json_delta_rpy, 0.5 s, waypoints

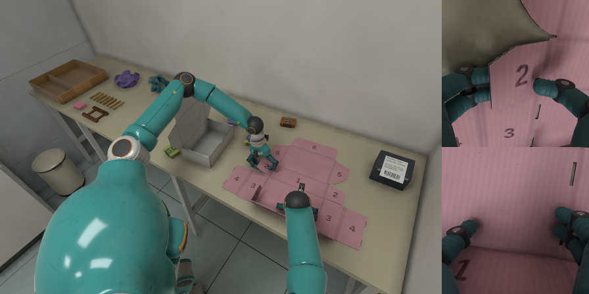R 579 41 22, 27 33 -90, 83 -55 5, 90, tips 0 -54 145, 12 53 147, -12 53 147. L 542 280 11, 15 -15 -98, 69 -69 21, 36, tips 0 27 130, 12 -26 130, -12 -26 131. Base. Camera 275 -357 855, 10 70 -71, 97 -23 -10

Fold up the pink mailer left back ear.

{"right": {"position": {"x": -1.4, "y": -0.9, "z": -13.3}, "rotation": {"roll": -0.4, "pitch": 0.6, "yaw": 0.5}, "grip": 0.60, "thumb": {"thumb_x": 0.0, "thumb_y": 1.7, "thumb_z": 0.8}, "index": {"index_x": 0.0, "index_y": 0.4, "index_z": 0.0}, "middle": {"middle_x": 0.0, "middle_y": -5.5, "middle_z": 0.7}}, "left": {"position": {"x": 41.9, "y": -39.2, "z": 38.6}, "rotation": {"roll": 4.5, "pitch": -0.9, "yaw": 0.8}, "thumb": {"thumb_x": 0.0, "thumb_y": -0.1, "thumb_z": -0.4}, "index": {"index_x": 0.0, "index_y": 0.1, "index_z": 0.1}, "middle": {"middle_x": 0.0, "middle_y": -0.3, "middle_z": 0.1}}, "base": {"forward": -0.1, "left": 0.0, "turn_left": 0.0}}
